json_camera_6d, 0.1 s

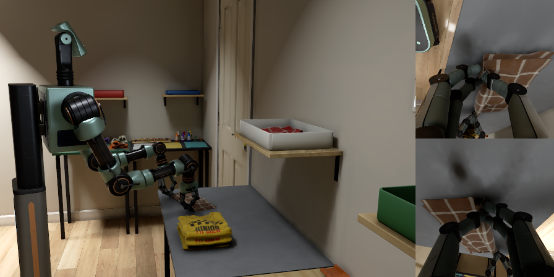R -85 316 1734, 1 87 49, -93 19 -32, 0, tips 0 -5 145, 12 7 145, -12 3 147. L -194 280 1928, 27 96 2, 79 -24 56, 0, tips 0 1 145, 12 -14 144, -12 -6 148. Base. Camera 1413, 1 -98 -18
{"right": {"position": [-0.085, 0.316, 1.734], "rotation": [0.373, 0.447, -0.813, -0.928, 0.187, -0.323], "gripper": 0.000, "thumb": [0.000, -0.005, 0.145], "index": [0.012, 0.007, 0.145], "middle": [-0.012, 0.003, 0.147]}, "left": {"position": [-0.194, 0.280, 1.928], "rotation": [-0.543, 0.138, 0.828, 0.794, -0.237, 0.560], "gripper": 0.000, "thumb": [0.000, 0.001, 0.145], "index": [0.012, -0.014, 0.144], "middle": [-0.012, -0.006, 0.148]}, "base": [0.000, 0.000, 0.000]}

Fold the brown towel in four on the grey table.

{"right": {"position": [-0.084, 0.316, 1.735], "rotation": [0.373, 0.448, -0.812, -0.928, 0.187, -0.323], "gripper": 0.000, "thumb": [0.000, 0.019, 0.130], "index": [0.012, -0.009, 0.137], "middle": [-0.012, -0.018, 0.135]}, "left": {"position": [-0.194, 0.280, 1.928], "rotation": [-0.543, 0.138, 0.828, 0.794, -0.237, 0.560], "gripper": 0.000, "thumb": [0.000, -0.021, 0.130], "index": [0.012, -0.006, 0.141], "middle": [-0.012, 0.019, 0.135]}, "base": [0.000, 0.000, 0.000]}
